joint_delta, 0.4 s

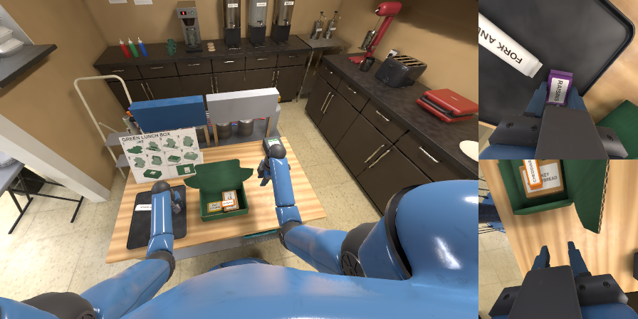R joints 5 12 101 11 -113 -90, 497 -212 164, 1 17 -99, 100 -1 0, 38. L joints 7 11 76 0 -87 13, 499 269 18, 1 0 -100, 36 -93 1, 43. Torso joints 798. Base. Camera 103 -14 896, 60 -12 -79, -19 -98 0

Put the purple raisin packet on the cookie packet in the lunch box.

L500500500500499500494 B500500500
